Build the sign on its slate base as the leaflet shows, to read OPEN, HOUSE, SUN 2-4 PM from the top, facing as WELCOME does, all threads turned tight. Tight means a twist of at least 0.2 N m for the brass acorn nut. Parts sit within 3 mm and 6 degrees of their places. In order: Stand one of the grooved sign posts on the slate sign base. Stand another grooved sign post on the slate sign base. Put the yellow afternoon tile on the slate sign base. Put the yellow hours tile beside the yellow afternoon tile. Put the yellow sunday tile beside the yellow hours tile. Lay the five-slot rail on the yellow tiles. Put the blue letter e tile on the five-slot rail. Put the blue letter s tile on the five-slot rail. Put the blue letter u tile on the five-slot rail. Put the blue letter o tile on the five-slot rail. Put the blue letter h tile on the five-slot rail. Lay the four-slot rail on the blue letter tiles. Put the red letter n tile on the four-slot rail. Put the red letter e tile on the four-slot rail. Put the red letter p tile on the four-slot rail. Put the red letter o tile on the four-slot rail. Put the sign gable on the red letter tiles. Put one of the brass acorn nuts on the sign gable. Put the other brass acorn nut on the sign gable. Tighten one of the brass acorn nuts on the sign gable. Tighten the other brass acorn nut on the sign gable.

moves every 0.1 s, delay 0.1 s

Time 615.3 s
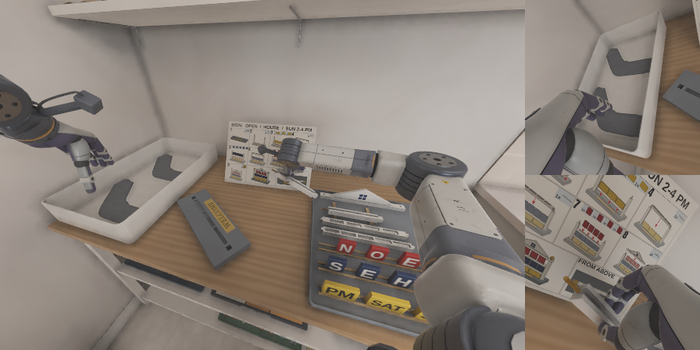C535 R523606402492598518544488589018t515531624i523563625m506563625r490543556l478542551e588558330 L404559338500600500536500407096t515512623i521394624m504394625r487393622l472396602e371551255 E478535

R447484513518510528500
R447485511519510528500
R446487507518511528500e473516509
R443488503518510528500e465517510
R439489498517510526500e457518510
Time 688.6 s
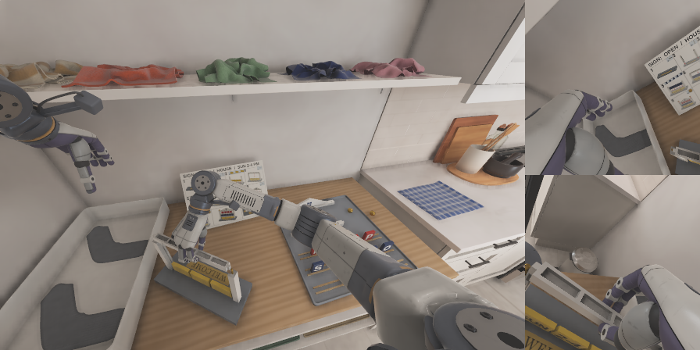C535 R451627327492600502461498408017t515531624i524562626m506563625r490542556l478542551e536597328 L404559338500600500536500407096t515512623i521394624m504394625r487393622l472396602e371551255 E478535

R500509500
R500508500
R500506500
R500505500
R500506500
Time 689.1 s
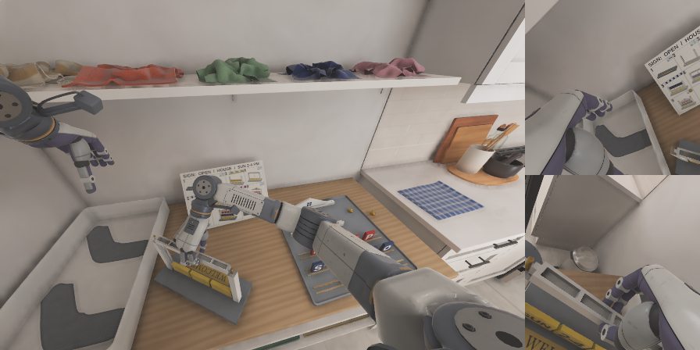C535 R451631327492600502461498408017t515531624i524562626m506563625r490542556l478542551e536598328 L404559338500600500536500407096t515512623i521394624m504394625r487393622l472396602e371551255 E478535

R500505500
R500503500
hold
hold
hold
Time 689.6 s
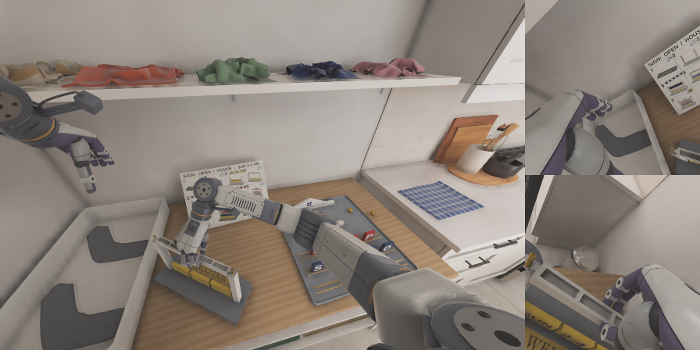C535 R451633327492600502461498408017t515531624i524562626m506563625r490542556l478542551e536599327 L404559338500600500536500407096t515512623i521394624m504394625r487393622l472396602e371551255 E478535

R501500499
R502500499
hold
hold
R499502500
R499503500
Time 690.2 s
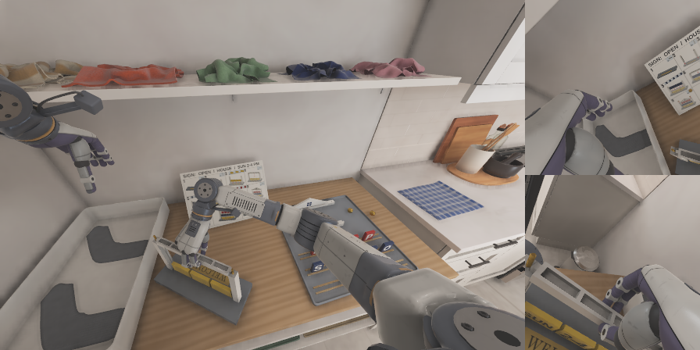C535 R451633327492600502461498408017t515531624i524562626m506563625r490542556l478542551e536599327 L404559338500600500536500407096t515512623i521394624m504394625r487393622l472396602e371551255 E478535

R499503500t503516495
hold
hold
hold
R500510500
R500520500
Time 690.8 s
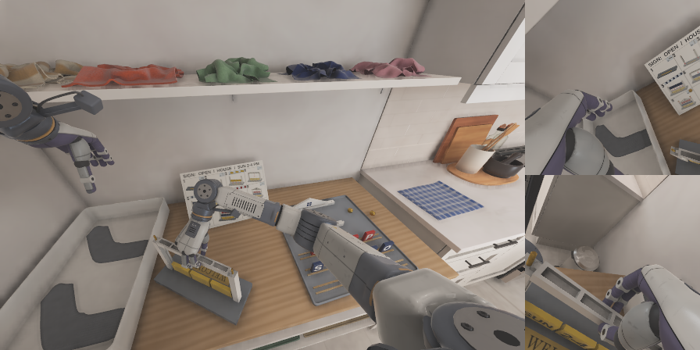C535 R451634327492600502461498408017t515531624i524562626m506563625r490542556l478542551e536600327 L404559338500600500536500407096t515512623i521394624m504394625r487393622l472396602e371551255 E478535

R500532500
R499537500
R499541500
R500542500
R500541500
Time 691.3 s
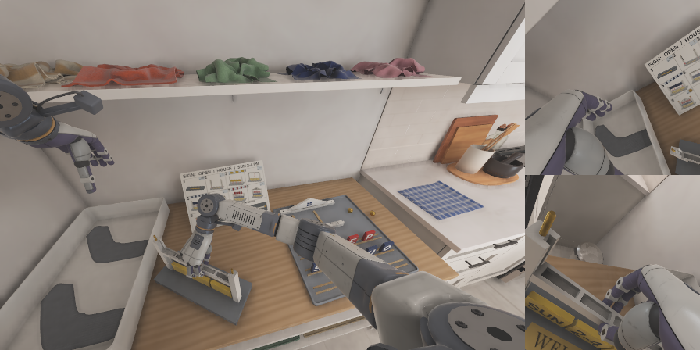C535 R451650327492600501461498408017t515531624i524562626m506563625r490542556l478542551e536605324 L404559338500600500536500407096t515512623i521394624m504394625r487393622l472396602e371551255 E478535

R500538500
R500530500
R500520500
R500510500
hold
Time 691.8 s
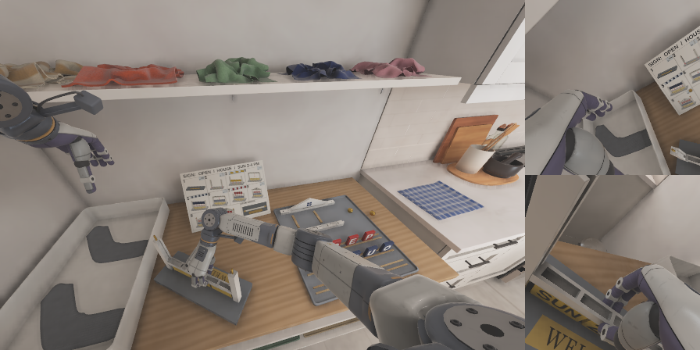C535 R451665327492600501461498408017t515531624i524562626m506563625r490542556l478542551e534610319 L404559338500600500536500407096t515512623i521394624m504394625r487393622l472396602e371551255 E478535

hold
R500500500t502512497i499493498m499494498
Rt501504499i500498499m500498499
Rt500499500i500501500m500501500
Rt500497500i500503500m500503500
Rt500495500i500505500m500505500
Rt500494500i499508500m500507500r500500503l501498502
Rt500496500i499505500m500504500r500499504l500499503
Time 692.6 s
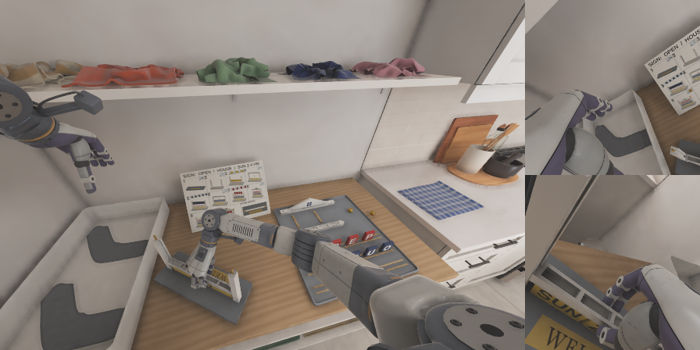C535 R451665327492600502461498408028t515525625i524568626m506568625r490542557l478541551e534610319 L404559338500600500536500407096t515512623i521394624m504394625r487393622l472396602e371551255 E478535

Rt500499500r500498507l501498506
R500495500r500500504l500499504
R500486500i500499500r500500503
R501480501501503500500t500504499i500498499r500499504l500500503e508493507
R502480501502508500500t501509498i500495499m500497499r500499502l501500502
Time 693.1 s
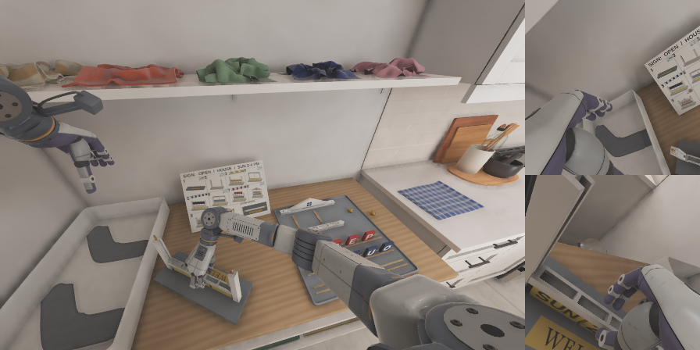C535 R451661327492600502460499408030t515524624i523570626m506570625r490541564l478539557e535609320 L404559338500600500536500407096t515512623i521394624m504394625r487393622l472396602e371551255 E478535

R507483503504516500500t500503500i500498500m500499500r500499502l501500502
R516485507505525500500t501506499i500497500m500497500r500500499l501500500
R530488513506531499500t500498501i500499500m500498501r500500501l500500501
R544492519507534499500t500503500i500498500m500498500r500501500
R554496522507534499500t499497501i500501500m500499500r500500501
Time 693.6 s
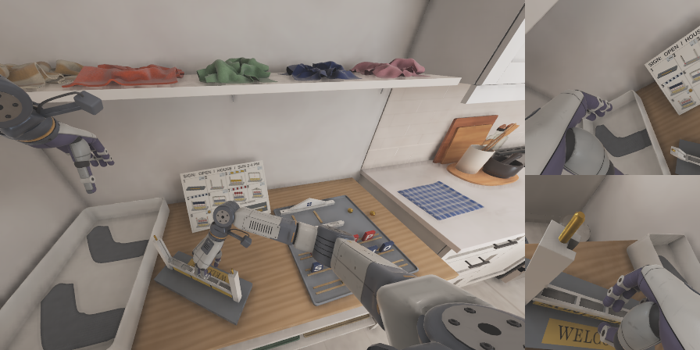C535 R459655331496599512431506428021t515530624i523566625m506567625r490540566l479539559e549610322 L404560338500600500536500407096t515512623i521394624m504394625r487393622l472396602e371551255 E478535

R560500523507533500500i500501500
R562503522507533500500
R563505520507533499500
R564505517507533499500t500499500
R565505514507533499500
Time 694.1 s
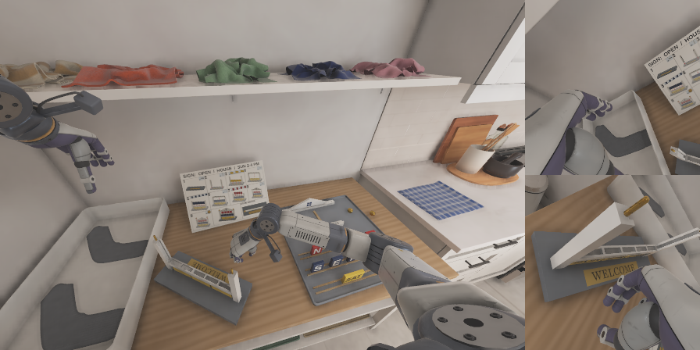C535 R489655342507597523403513477024t515528625i523567625m506566625r490540566l479539560e582610314 L404560338500600500536500407096t515512623i521394624m504394625r487393622l472396602e371551255 E478535

R566505511507534499500
R566506509507535499500
R566506507508535498500
R566506505508536498500
R566506503508536499500
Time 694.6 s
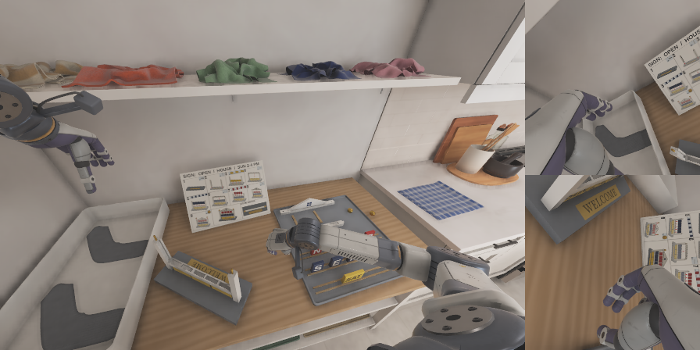C535 R521658347524593527407513535024t515527624i523567625m506566625r490540566l479539560e607603299 L404560338500600500536500407096t515512623i521394624m504394625r487393622l472396602e371551255 E478535

R566506502508535499500
R566506502508535499500
R567506502507535499500
R565508502507534499500
R562511503507532498500e513482490
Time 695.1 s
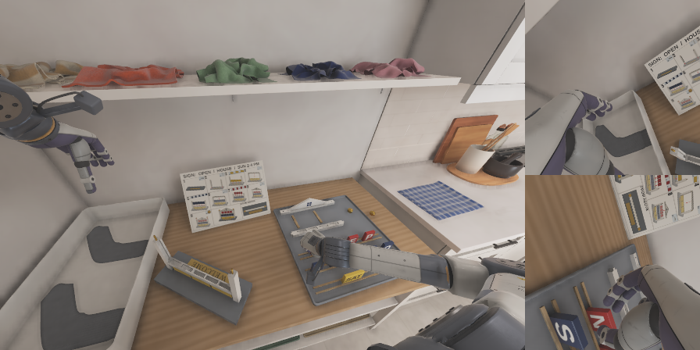C535 R554660347538590520443506582024t515527625i523567625m506566625r490540566l479539560e622592286 L404560338500600500536500407096t515512623i521394624m504394625r487393622l472396602e371551255 E478535

R552512502506527498500
R539511502504520499500
R523508501502512500500
hold
R503502500
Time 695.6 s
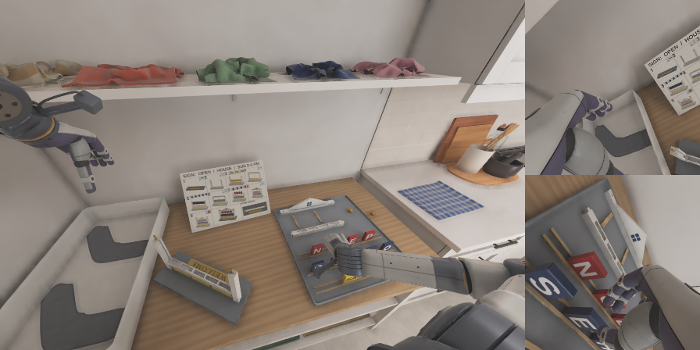C535 R575665348545589512475500597024t515527625i523567625m506566625r490540566l479539560e626586282 L404559338500600500536500407096t515512623i521394624m504394625r487393622l472396602e371551255 E478535

hold
hold
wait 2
R499508499
R499516499501500499500t500506500i500496500m500496500
R499521499
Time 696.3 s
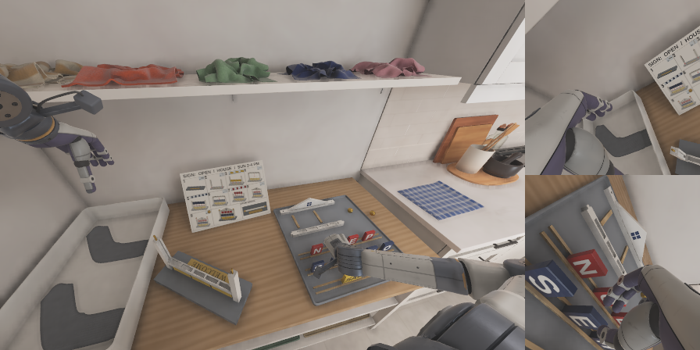C535 R575666348545588512475500597024t515527624i523567625m506566625r490540566l479539560e626586282 L404559338500600500536500407096t515512623i521394624m504394625r487393622l472396602e371551255 E478535

R500519500i500496500m500496500
R500512500t500505500i500496500m500496500
Rt500505500i500496500m500496500
Rt500505500i500496500m500495500
Rt500500499i500495500m500501500
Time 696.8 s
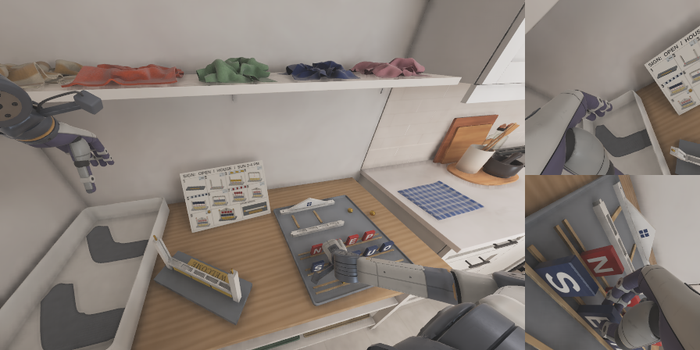C535 R575673347546588512475500597011t515535625i524560625m506560625r490540566l479539560e624593280 L404559338500600500536500407096t515512623i521394624m504394625r487393622l472396602e371551255 E478535

Rt500503499i500499500m500499500
Rt501509497i500498499m500497498r500500499l500500499
Rt502513496i499497498m500495498r500500497l501500497
Rt502513496i499495498m500495498
Rr500500497
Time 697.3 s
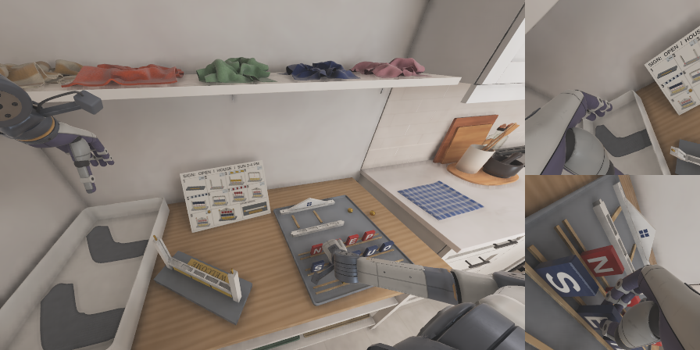C535 R575673347546588512475500597008t515537624i524560625m506560625r490540564l479539558e624593280 L404559338500600500536500407096t515512623i521394624m504394625r487393622l472396602e371551255 E478535

R500495500t501511497r500500497l500500498
R500486500m499494497l500500498
R493473501500496500500r500500497l500500498
R482462501500490500500r500500497l501501498
R467457502500482500500
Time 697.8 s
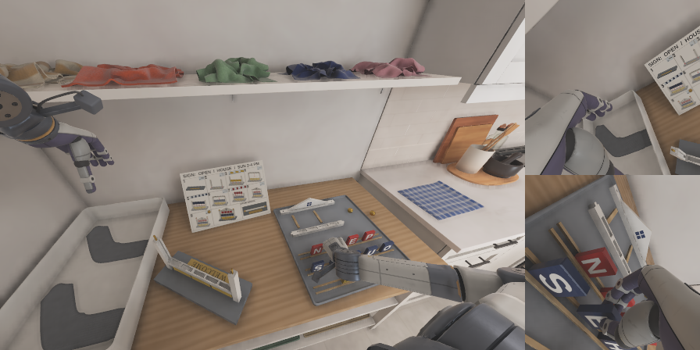C535 R574668347546588513473500596008t515537624i524559625m506559625r490540561l479540555e625589281 L404559338500600500536500407096t515512623i521394624m504394625r487393622l472396602e371551255 E478535

R455460501500475500500m500495498r500501497l500501498
R445466501500470500500
R441473500499468500500
R439479499499468500500r499501499l500501499
R438483499500468501500
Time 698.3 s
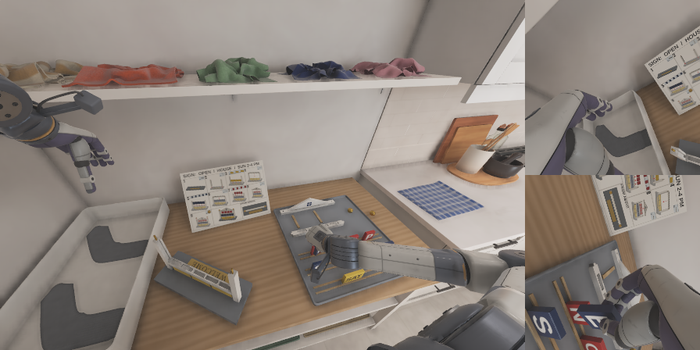C535 R549649349536588532433500574008t515537624i524559625m506559625r490541557l479541552e623587288 L404559338500600500536500407096t515512623i521394624m504394625r487393622l472396602e371551255 E478535

R436488498500468501500
R435491497500468501500r500502499l500500499
R435494497500468500500
R436495497500469500500
R435497496500469501500
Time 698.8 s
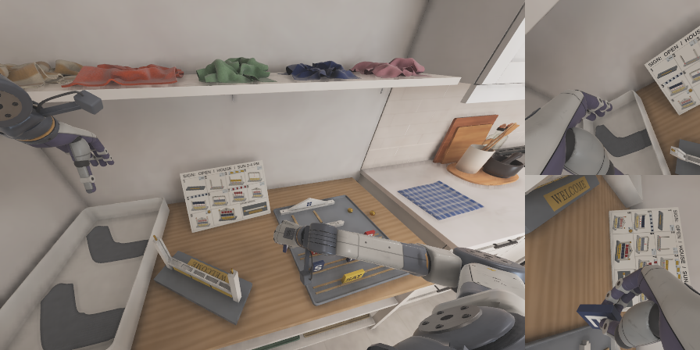C535 R517644348514588545404500529008t515537624i524559625m506559625r490543556l478542551e610600298 L404559338500600500536500407096t515512623i521394624m504394625r487393622l472396602e371551255 E478535

R435499496500470501500
R436501496500470500500
R436501496500470500500
R436502495500470500500
R435503495500471501500
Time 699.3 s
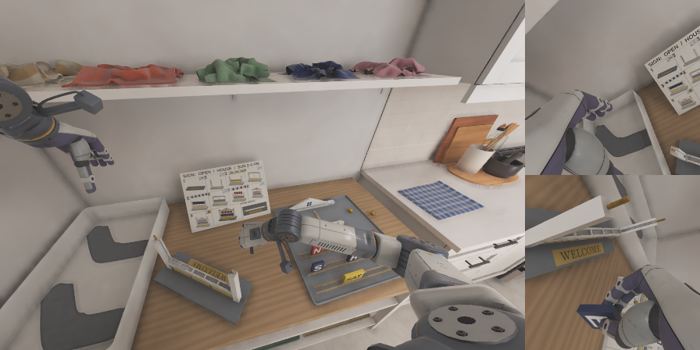C535 R488644347493588547401501484008t515537624i524559625m506559625r490543556l478542551e593606310 L404559338500600500536500407096t515512623i521394624m504394625r487393622l472396602e371551255 E478535

R436504495500471501500
R435505495500471500500
R436505494500471500500
R435506494500471500500
R435506494500472501500
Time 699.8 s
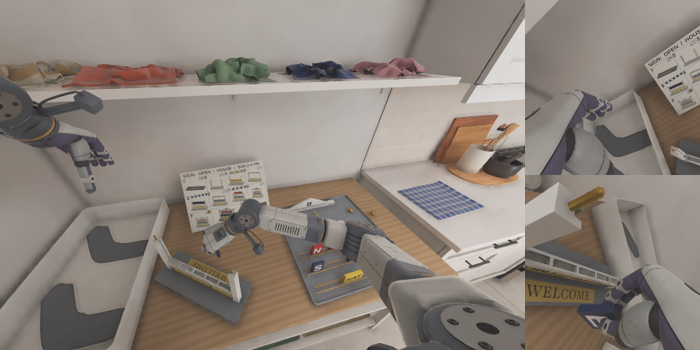C535 R455646344472588538420500440008t515537624i524559625m506559625r490543556l478542551e565606323 L404559338500600500536500407096t515512623i521394624m504394625r487393622l472396602e371551255 E478535

R435506494500472500500
R440506494500474500500
R449506495500478500500
R464507497500484501500
R480508498501491500500
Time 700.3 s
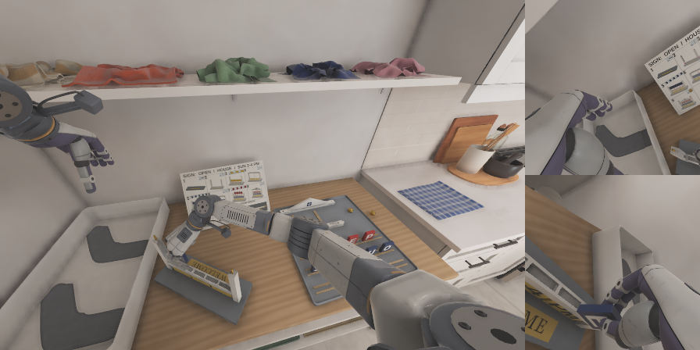C535 R423649341458588520457499410008t515537624i524559625m506559625r490543556l478542551e523601322 L404559338500600500536500407096t515512623i521394624m504394625r487393622l472396602e372551255 E478535

R493507500501497500500
hold
Rt500511496i499494498
hold
R500500500500500500500
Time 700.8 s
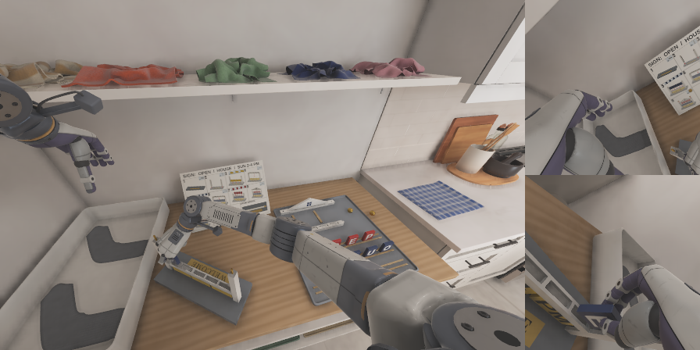C535 R419651340456588518462500408008t515537624i524559625m506559625r490543556l478542551e519600321 L404559338500600500536500407096t515512623i521394624m504394625r487393622l472396602e371551255 E478535

R500501500
R500503501499498499500
R501505501499496498500e491492500
R500504501e493491502
R500505500e497493503
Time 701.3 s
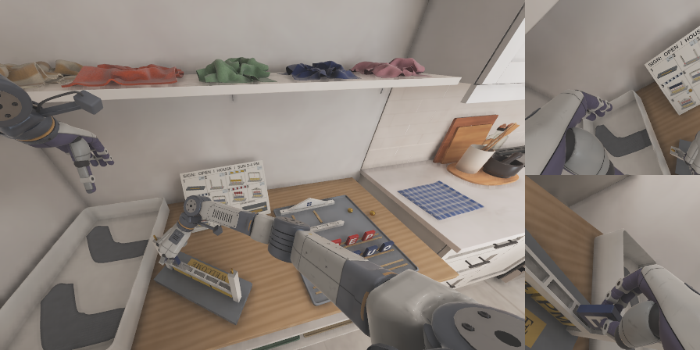C535 R419652340457589516464499407008t515537624i524559625m506559625r490543556l478542551e517599321 L404559338500600500536500407096t515512623i521394624m504394625r487393622l472396602e371551255 E478535

R500507500e499497501
R500508500e498499500
R500506500e499500499
hold
hold
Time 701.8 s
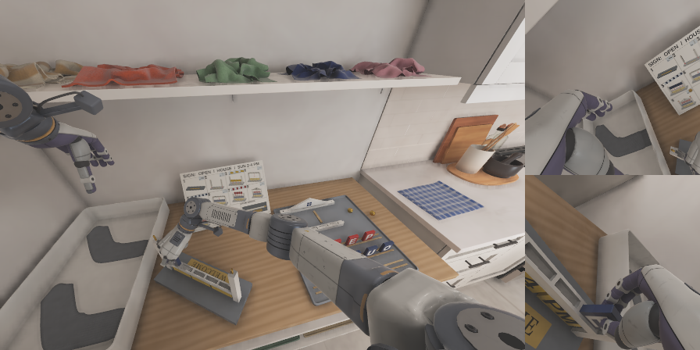C535 R419655341457589516465500406008t515537624i524559625m506559625r490543556l478542551e516597322 L404559338500600500536500407096t515512623i521394624m504394625r487393622l472396602e371551255 E478535

hold
Rt500508498i499495499m500497499
R500500500t500503499i500498499m500499499
Rt500499500i500501500m500501500e500497502
Rt500497500i500504500m500503500
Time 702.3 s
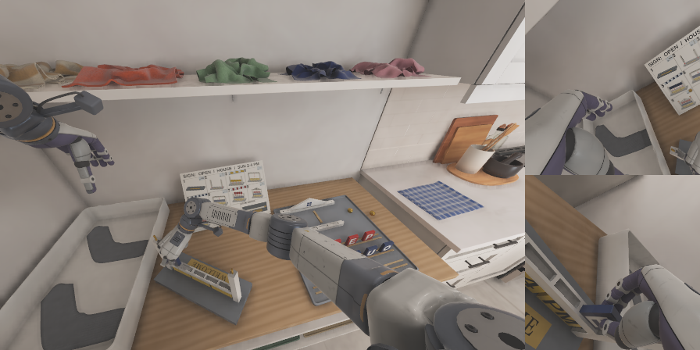C535 R419655341457589516465500406009t515536624i524559625m506560625r490543556l478542551e516597322 L404559338500600500536500407096t515512623i521394624m504394625r487393622l472396602e371551255 E478535

Rt500495500i500505500m500505500
Rt500492500i500507500m500507500r500498504l500499504
R500500500i500504500m500504500r500499503l500499503
Rr500498507l501498506
R500493500t501499500r500500504l501500503
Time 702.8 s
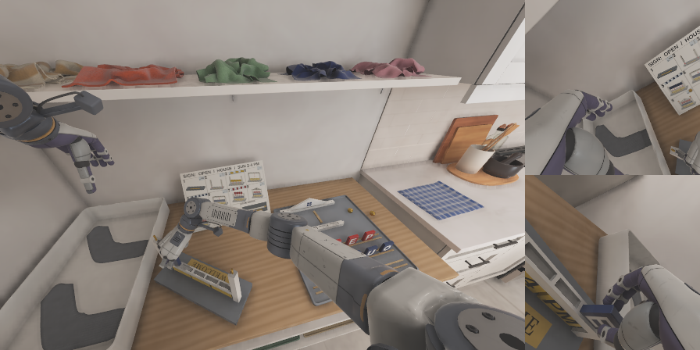C535 R420655341457589516465500406024t514527624i524567625m506566625r490541560l478540554e516597322 L404559338500600500536500407096t515512623i521394624m504394625r487393622l472396602e371551255 E478535

R500484500r500500504l500500503
R506478501499503500500r500500502l500500502
R515479501499508500500r500500502
R532485501499516500500
R547493500498524500500r500499501l501500501e574507516
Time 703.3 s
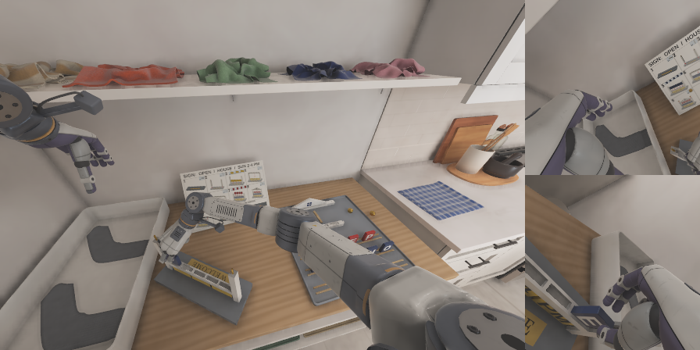C535 R425647341459589519456499410025t515527624i524567625m506566625r490541565l478540558e528596327 L404560338500600500536500407096t515512623i521394624m504394625r487393622l472396602e372551255 E478535

R560500500497531500500r500499501
R564504499496534501500
R565506498497535501500r500500501l500499501
R564507498496535501500
R565509498496535500500
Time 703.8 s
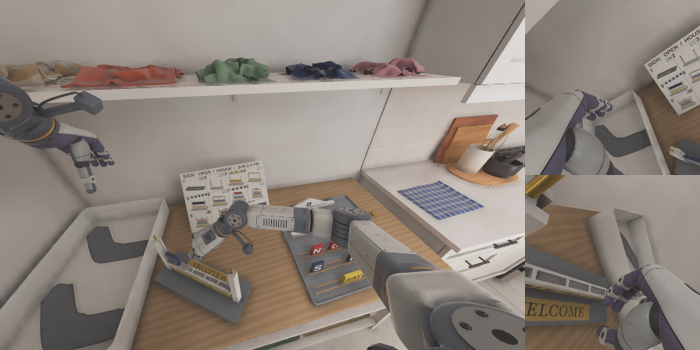C535 R452648341472590534418496443025t515527624i524567625m506566625r490540566l479539559e560598328 L404560338500600500536500407096t515512623i521394624m504394625r487393622l472396602e371551255 E478535

R565510499496535500500
R565511500497536500500
R564511501497536500500
R564512501497536500500
R564512501497536499500
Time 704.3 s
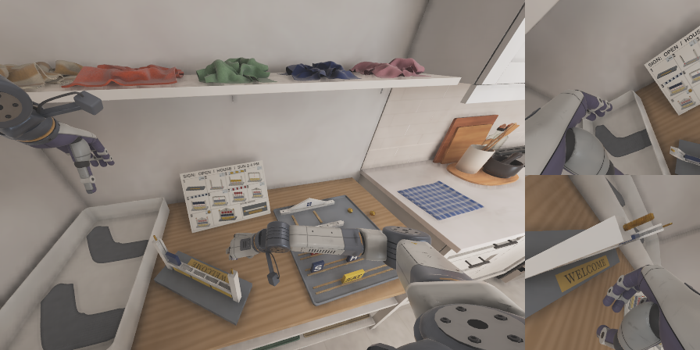C535 R485653341493592538400493498024t515527624i524567625m506566625r490540566l479539560e591603315 L404560338500600500536500407096t515512623i521394624m504394625r487393622l472396602e371551255 E478535

R564512502497536499500
R563512503497536500500
R564512503497536500500
R564511503497536499500
R564509504497536499500
